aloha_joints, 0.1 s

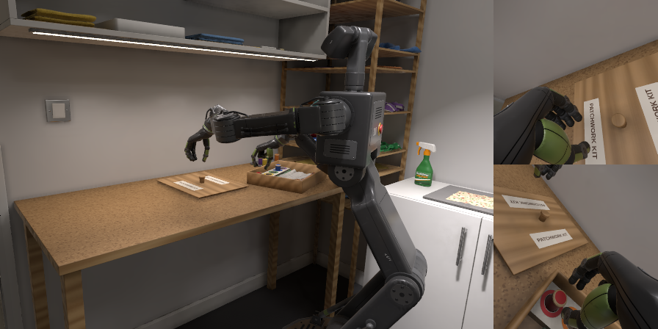R joints 13 20 -16 129 13 -89 18, 455 -170 87, 17 2 -99, 97 16 17, 34, tips 15 22 124, 24 72 125, 6 71 125, -10 40 66, -22 39 60. L joints 80 17 -79 73 47 -75 62, 640 58 136, 0 0 -100, -100 -8 0, 31, tips 15 -24 124, 21 -70 125, 4 -70 126, -13 -70 122, -27 -72 109. Torso joints 464. Base. Camera -270 1279 453, 47 -85 -22, -87 -49 3
[1.401, 0.294, -1.387, 1.269, 0.812, -1.317, 1.084, 0.32, 0.015, -0.024, 0.124, 0.021, -0.070, 0.125, 0.004, -0.070, 0.126, -0.013, -0.070, 0.122, -0.027, -0.072, 0.109, 0.232, 0.354, -0.271, 2.258, 0.231, -1.552, 0.314, 0.36, 0.015, 0.022, 0.124, 0.024, 0.072, 0.125, 0.006, 0.071, 0.125, -0.010, 0.040, 0.066, -0.022, 0.039, 0.060, 0.464, 0.000, 0.000, 0.000]

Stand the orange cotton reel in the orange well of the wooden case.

[1.401, 0.293, -1.387, 1.269, 0.812, -1.317, 1.084, 0.32, 0.015, -0.024, 0.124, 0.021, -0.070, 0.125, 0.004, -0.070, 0.126, -0.013, -0.070, 0.122, -0.027, -0.073, 0.109, 0.229, 0.394, -0.205, 2.233, 0.259, -1.536, 0.307, 0.42, 0.015, 0.019, 0.124, 0.024, 0.075, 0.125, 0.007, 0.074, 0.125, -0.010, 0.040, 0.066, -0.021, 0.039, 0.060, 0.464, 0.000, 0.000, 0.000]
